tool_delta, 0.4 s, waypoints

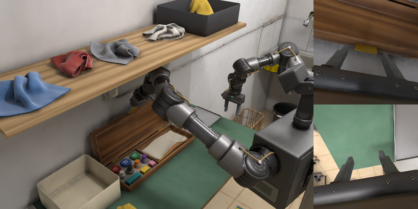R 427 898 1414, 0 100 0, -75 -1 66, 60. L -113 799 1297, -41 84 36, -66 0 -75, 80. Base. Camera 1060, 0 52 86, 100 0 0

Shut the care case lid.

R500500500499500500500 L499500523501500501500 B500500500
